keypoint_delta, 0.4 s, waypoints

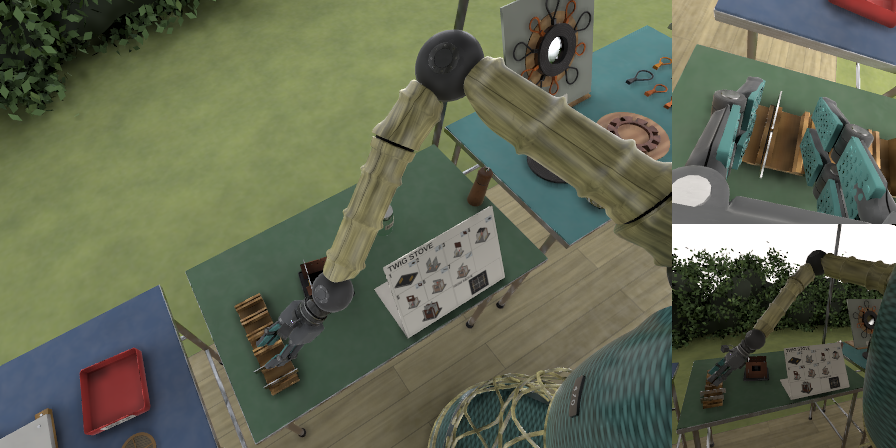R -213 938 242, -65 67 -35, -47 0 88, 44. Base. Camera 1042, -6 85 53, 100 7 0

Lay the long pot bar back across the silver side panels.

R497512497487499523511499477 B500500500
